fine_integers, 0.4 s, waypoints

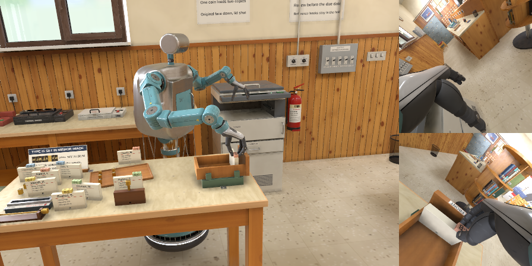R 577 -395 140, -1 6 -100, 88 48 2, 13, tips 15 32 124, 21 60 125, 5 60 125. L 345 470 220, 0 0 -100, -85 -52 0, 96, tips 15 12 123, 21 -106 124, 4 -106 125. Base. Camera 955 -1598 631, -40 87 -30, 91 40 -5
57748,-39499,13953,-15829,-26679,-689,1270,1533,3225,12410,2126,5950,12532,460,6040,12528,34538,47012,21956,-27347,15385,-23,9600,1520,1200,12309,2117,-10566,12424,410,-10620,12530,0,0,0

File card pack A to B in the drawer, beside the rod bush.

57736,-39508,14021,-15829,-26666,-696,1567,1545,3112,12413,2118,6071,12543,457,6249,12537,34561,46956,21981,-27408,15430,-90,9600,1520,1200,12309,2117,-10566,12424,410,-10620,12530,-22,-27,-2
